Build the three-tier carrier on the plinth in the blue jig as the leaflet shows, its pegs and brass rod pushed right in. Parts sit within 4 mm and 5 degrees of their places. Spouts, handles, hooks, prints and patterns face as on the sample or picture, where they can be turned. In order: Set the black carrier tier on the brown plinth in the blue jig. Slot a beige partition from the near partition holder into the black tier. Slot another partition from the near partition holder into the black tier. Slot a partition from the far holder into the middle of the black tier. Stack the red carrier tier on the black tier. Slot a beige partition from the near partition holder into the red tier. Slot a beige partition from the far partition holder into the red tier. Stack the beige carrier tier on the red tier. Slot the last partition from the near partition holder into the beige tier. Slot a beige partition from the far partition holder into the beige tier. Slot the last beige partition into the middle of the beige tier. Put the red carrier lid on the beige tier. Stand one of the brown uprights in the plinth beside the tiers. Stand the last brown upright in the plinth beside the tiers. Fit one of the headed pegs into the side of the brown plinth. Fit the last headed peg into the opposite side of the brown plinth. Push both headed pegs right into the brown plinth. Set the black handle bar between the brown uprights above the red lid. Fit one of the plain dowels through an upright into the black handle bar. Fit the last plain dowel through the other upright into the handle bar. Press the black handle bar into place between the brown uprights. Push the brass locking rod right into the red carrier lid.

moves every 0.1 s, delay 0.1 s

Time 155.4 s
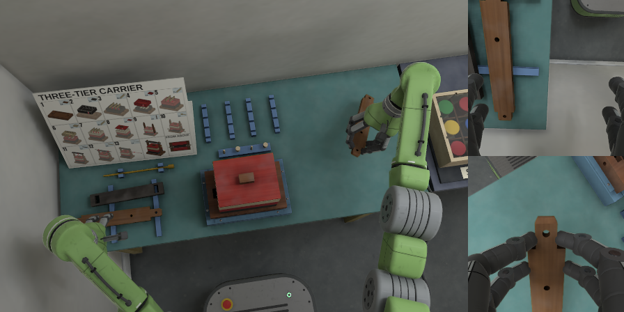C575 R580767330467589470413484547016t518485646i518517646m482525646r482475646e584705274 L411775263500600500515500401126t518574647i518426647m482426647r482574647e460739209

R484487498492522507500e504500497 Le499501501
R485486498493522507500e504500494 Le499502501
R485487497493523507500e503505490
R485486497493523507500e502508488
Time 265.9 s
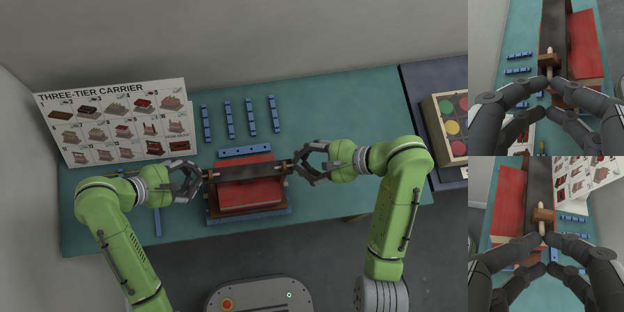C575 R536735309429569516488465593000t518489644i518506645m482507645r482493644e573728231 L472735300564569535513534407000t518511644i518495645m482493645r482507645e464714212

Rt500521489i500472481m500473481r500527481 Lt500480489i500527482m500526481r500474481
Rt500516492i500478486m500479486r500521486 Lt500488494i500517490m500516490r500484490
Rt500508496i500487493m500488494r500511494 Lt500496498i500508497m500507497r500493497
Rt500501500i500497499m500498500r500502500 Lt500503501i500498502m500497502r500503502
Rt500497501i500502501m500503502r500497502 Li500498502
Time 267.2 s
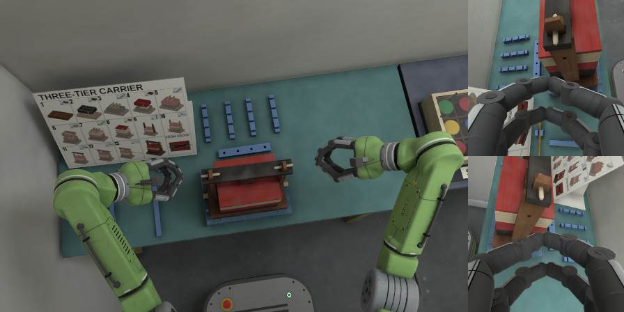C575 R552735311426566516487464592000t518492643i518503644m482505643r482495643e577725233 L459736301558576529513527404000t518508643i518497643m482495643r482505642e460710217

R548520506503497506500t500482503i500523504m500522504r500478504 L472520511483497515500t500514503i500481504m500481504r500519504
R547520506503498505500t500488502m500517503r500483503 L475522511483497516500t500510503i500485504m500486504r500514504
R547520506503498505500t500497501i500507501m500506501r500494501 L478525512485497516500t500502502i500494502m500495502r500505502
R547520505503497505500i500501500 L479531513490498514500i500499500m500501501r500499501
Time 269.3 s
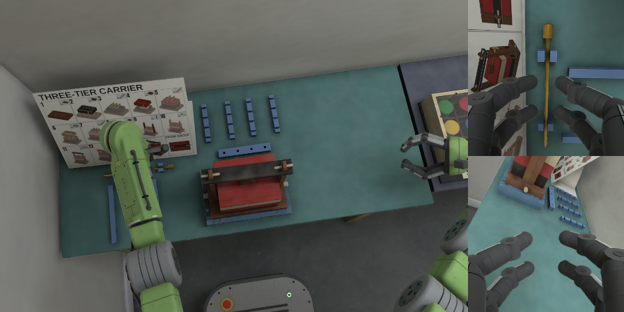C575 R609760319411543512488450586027t518479646i518522647m482521646r482478646e615708257 L432788321500600500513500401017t518517647i518483647m482483647r482517647e455718247

hold
R498499499
hold
hold
L500508499
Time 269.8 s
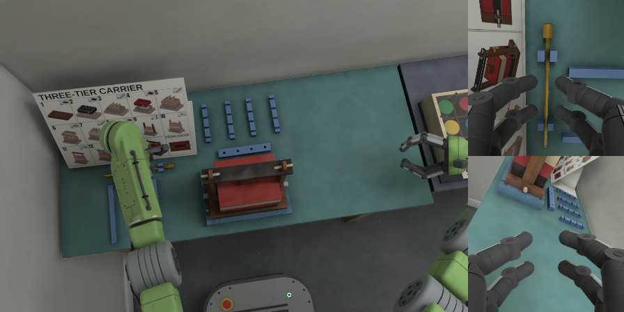C575 R609760319411543512488450586027t518479646i518522647m482521646r482478646e615708257 L431788321500600500513500401017t518517647i518483647m482483647r482517647e455718247

L500516499
L500523498
L500526498
L500520498
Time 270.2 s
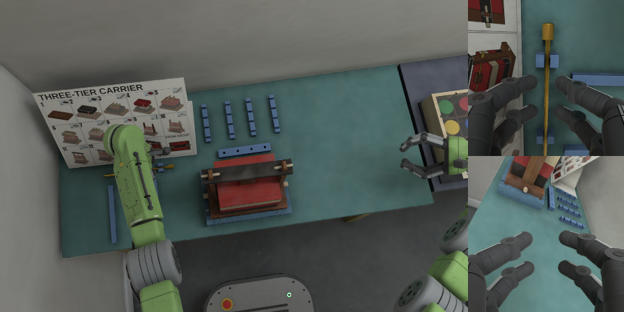C575 R609760319411543512488450586027t518479646i518522647m482521646r482478646e615708257 L432796320500600500513500401017t518517647i518483647m482483647r482517647e455719248

L499512498
L499505499
hold
hold
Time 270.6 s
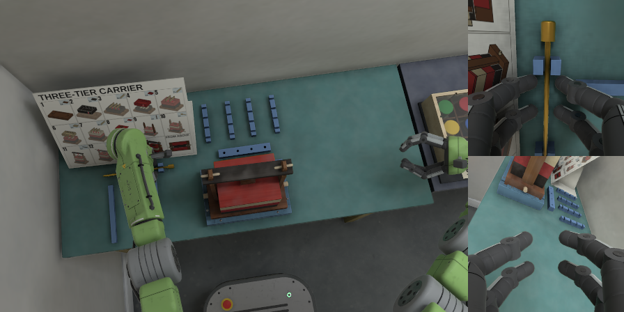C575 R609760319411543512488450586027t518479646i518522647m482521646r482478646e615708257 L432801320500600500513500401017t518516647i518483647m482483647r482517647e455721248

Lt500497500i500504500m500503500r500497500
Lt500495500i500506500m500505500r500495500
L500499498t500495500i500506500m500505500r500495500
Lt500495500i500506500m500505500r500495500
Lt500495500i500506500m500505500r500495500
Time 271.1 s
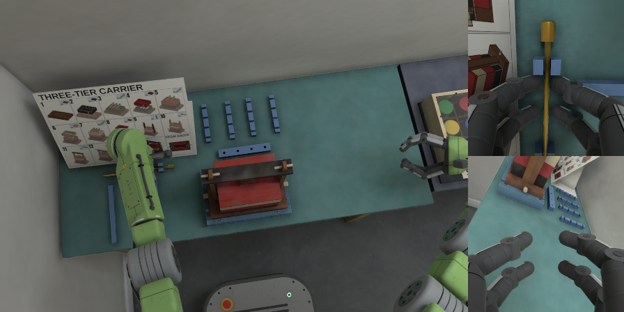C575 R609760319411543512488450586027t518479646i518522647m482521646r482478646e615708257 L432800320500600500513500401008t518512647i518488647m482487647r482513647e455721248

Lt500495500i500506500m500505500r500495500
Lt500500499i500501499m500506500r500495500
Lt500497498i500507497m500505498r500496498
Lt500492497i500513494m500511495r500490495
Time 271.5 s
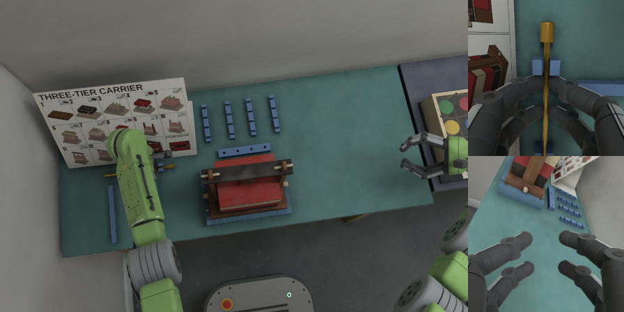C575 R609760319411543512488450586027t518479646i518522647m482521646r482478646e615708257 L432800320500600500513500401003t518509647i518491648m482491648r482510647e455721248

Lt500488495i500518491m500516491r500484491
Lt500488495i500518491r500483492
Lr500484492
hold
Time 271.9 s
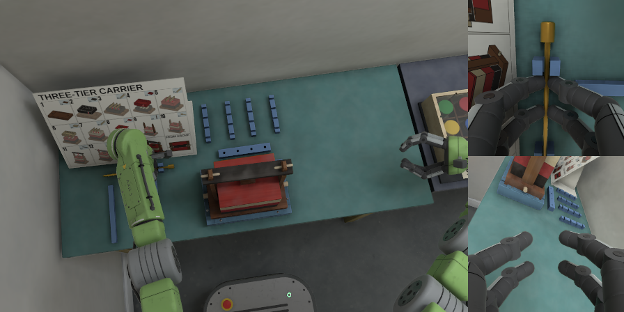C575 R609760319411543512488450586027t518479646i518522647m482521646r482478646e615708257 L432800320500600500513500401000t518508647i518492647m482492646r482508646e455721248

hold
L499496499500499501500
L499490498
L500482498
L502475499
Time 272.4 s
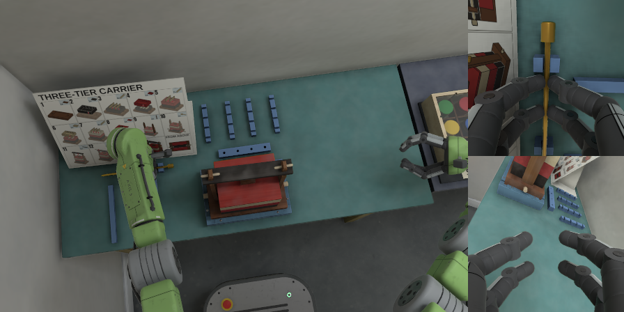C575 R609760319411543512488450586027t518479646i518522647m482521646r482478646e615708257 L432798320499600500514500401000t518508647i518492647m482492646r482508646e455721248

L509466502501500500500
L517459504501500500500
L524455506501500500500
L527453507502500500500
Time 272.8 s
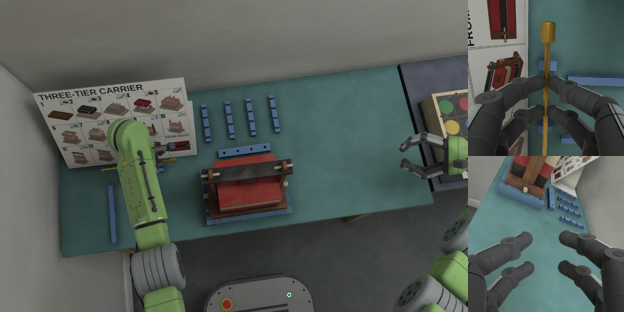C575 R609760319411543512488450586027t518479646i518522647m482521646r482478646e615708257 L437783322499600502514502401000t518508647i518492647m482492646r482508646e458718246

L529453507502500500500
L530455507502500499500
L533458507502500499500
L536461507502500500500
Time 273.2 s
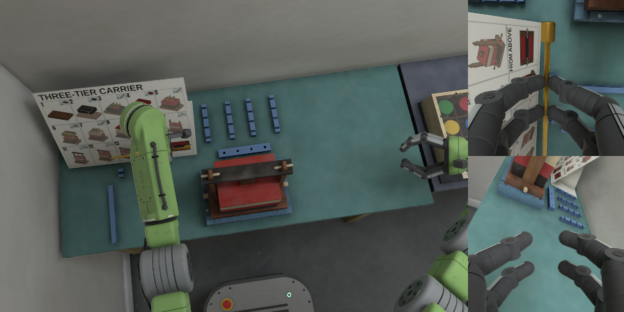C575 R609760319411543512488450586027t518479646i518522647m482521646r482478646e615708258 L450763325499600505514506401000t518508647i518492647m482492646r482508646e463712246

L541466508502500500500
L545472508502500500500
L549479507502500500500
L551486506502500500500
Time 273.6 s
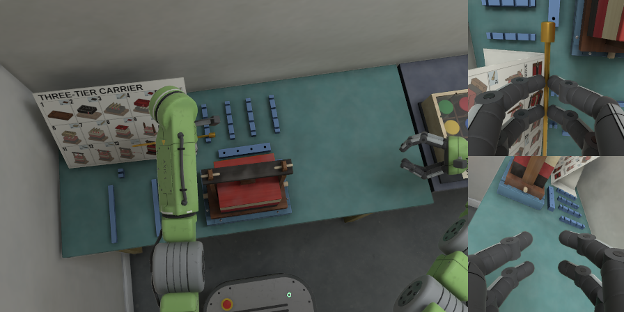C575 R609760319411543512488450586027t518479646i518522647m482521646r482478646e615708257 L468750329498600509514509401000t518508647i518492647m482492646r482508646e470705248

L552491506503500500500
L552493506503501499500
L552494505503501499500
L552494506503500500500
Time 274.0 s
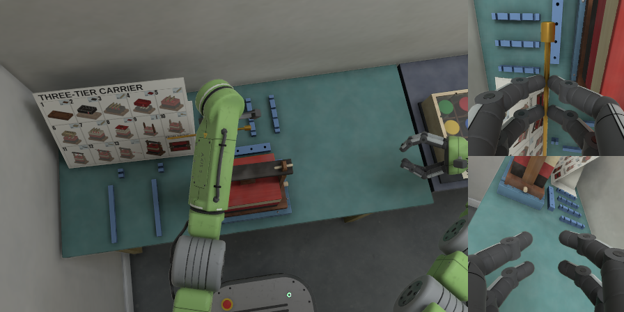C575 R609760319411543512488450586027t518479646i518522647m482521646r482478646e615708257 L491746332498599512514512402000t518508647i518492647m482492646r482508646e479701249

L553495505503500500500
L553496502503500500500
L553497499504500500500
L552499495506500500500
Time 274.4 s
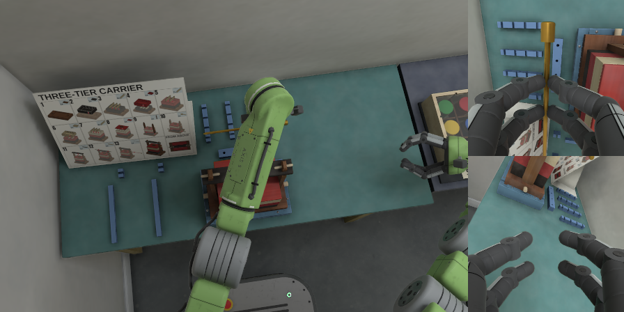C575 R609760319411543512488450586027t518479646i518522647m482521646r482478646e615709257 L514745335497599516514517402000t518508647i518492647m482492646r482508646e490698252

L552501491508500500500
L552503487509500501500
L551505485510500501500
L551506483510501501500
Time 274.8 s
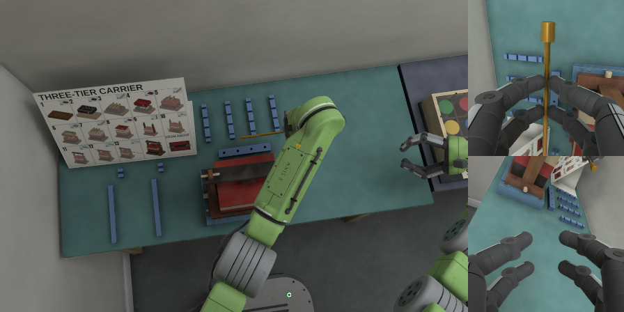C575 R609760319411543512488450586027t518479646i518522647m482521646r482478646e615709257 L538746331495596527514528405000t518508647i518492647m482492646r482508646e501699249

L550506481509501501500
L548506479509500500500
L538507474509500500500
L526507469509501500500
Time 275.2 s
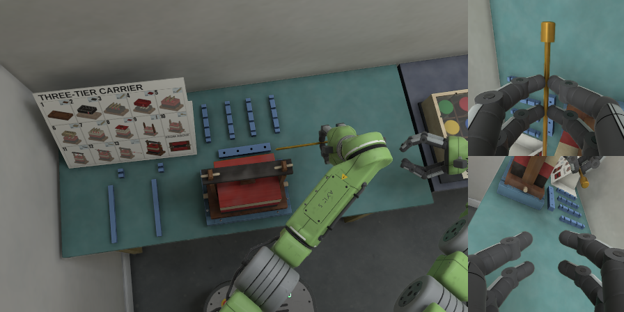C575 R609760319411543512488450586027t518479646i518522647m482521646r482478646e615709257 L559749324494591540513541410000t518508647i518492647m482492646r482508646e511702242

L513506469507502500500
L503504472505502500500
L499502480503501500500
L499502487
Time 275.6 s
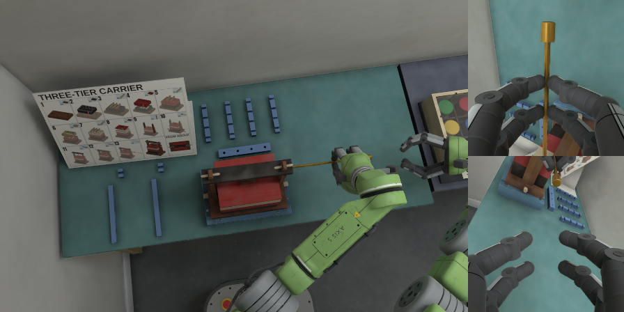C575 R609760319411543512488450586027t518479646i518522647m482521646r482478646e615709257 L564751312495587549510549414000t518508647i518492647m482492646r482508646e511709231

L500500494501500500500
hold
hold
hold
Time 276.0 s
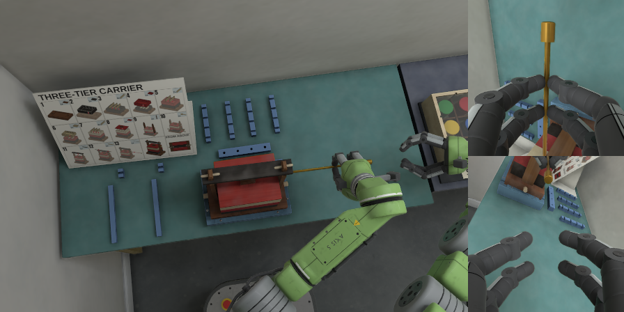C575 R609760319411543512488450586027t518479646i518522647m482521646r482478646e615709258 L565752310495586550510550414000t518508647i518492647m482492646r482508646e510710228

hold
L498499499
L498499499
L498499499
L498499499
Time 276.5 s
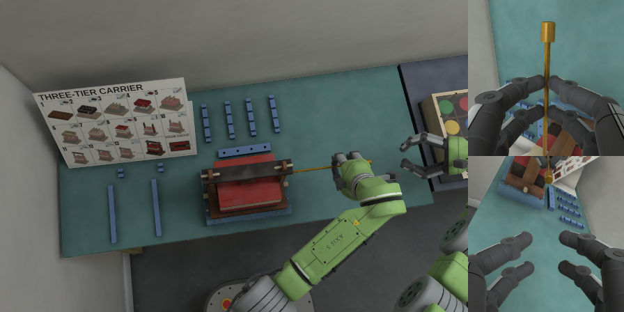C575 R609760319411543512488450586027t518479646i518522647m482521646r482478646e615709257 L564752310495586550510550414000t518508647i518492647m482492646r482508646e510710228

Lt500488494i500517492r500485493
hold
hold
R492497497 L497499499500499500500
R484495496501501500500 L495499500
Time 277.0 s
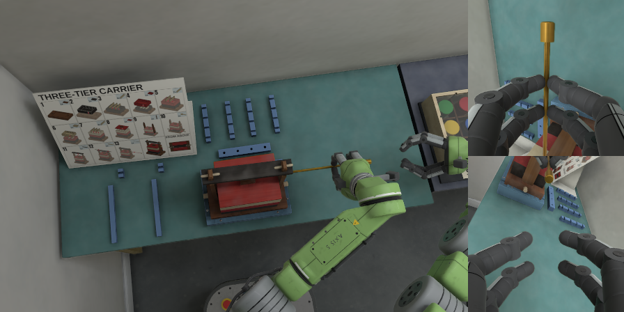C575 R609760319411543512488450586027t518479646i518522647m482521646r482478646e615709257 L564752310495586550510550414000t518508646i518492647m482492646r482508646e510710228

R472492496 L493498500500498499500
R462490495 L491498500500497499500
R460491495 L491498499
R463492495 L492499499
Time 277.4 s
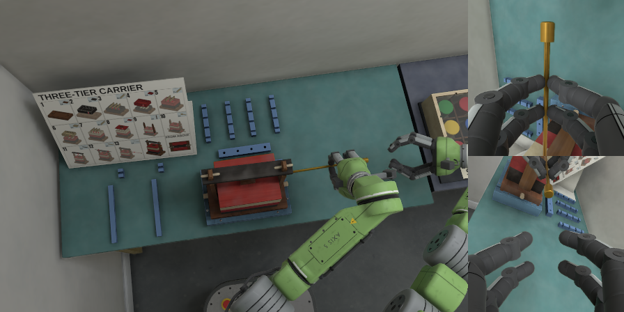C575 R599758318411544513488450586027t518479646i518522647m482521646r482478646e605712252 L562751311494587549513550414000t518508646i518492647m482492646r482508646e509711228

R471494496 L494499499
R478496496 L495500498
R482497496 L496500498
R483498496
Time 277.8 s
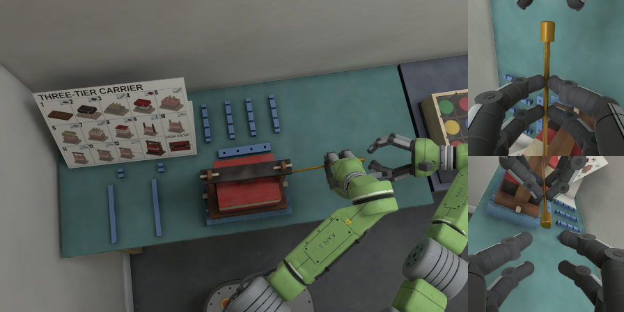C575 R586755317411544513488450586027t518479646i518522647m482521646r482478646e596715246 L560751310494587550514550414000t518508646i518492647m482492646r482508646e507711228

R486498497e494505497
R491498497e497504499
Re500502500
hold
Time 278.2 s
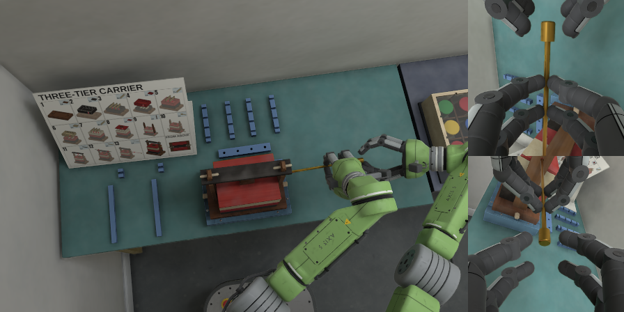C575 R580755316411543513488450586027t518479646i518522647m482521646r482478646e593717244 L559751310494587550513550414000t518508646i518492647m482492646r482508646e507712228

hold
R499500499
R499501500t500502500i500497499m500498500r500502500
Rt500504500i500494499m500496500r500504500
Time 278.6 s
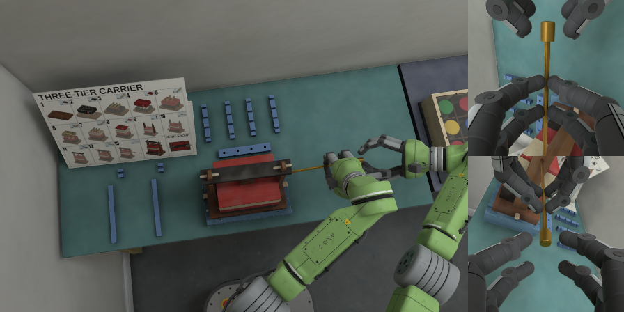C575 R580755316411543513489450586027t518479646i518522647m482521646r482478646e593717244 L559751310493587550514550414000t518508646i518492647m482492646r482508646e507712228

R498500499t500504500i500495500m500496500
Rt500504500i500496500m500496500r500504500
Rt500504500i500496500m500496500r500504500
Rt500504500i500495500m500496500r500504500
